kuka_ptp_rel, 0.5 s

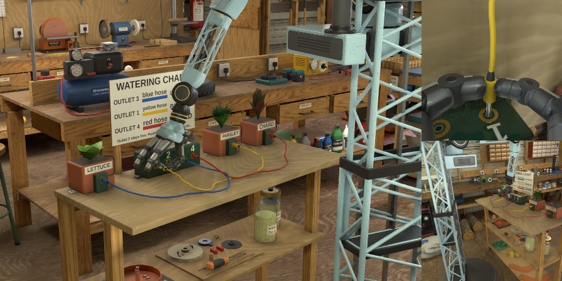R joints -19 82 27 89 -28 9 -58, 522 513 43, -12 36 -92, -30 88 38, 6, tips 0 -17 157, 30 96 176, 0 12 159, -30 98 175. Torso joints 891. Base. Camera -1471 1230 735, 88 -40 -27, -41 -91 0

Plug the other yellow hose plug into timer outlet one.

PTP_REL {A1 0.72, A2 0.95, A3 1.15, A4 -2.69, A5 -0.27, A6 2.42, A7 -0.83}
GRIP(0.0)
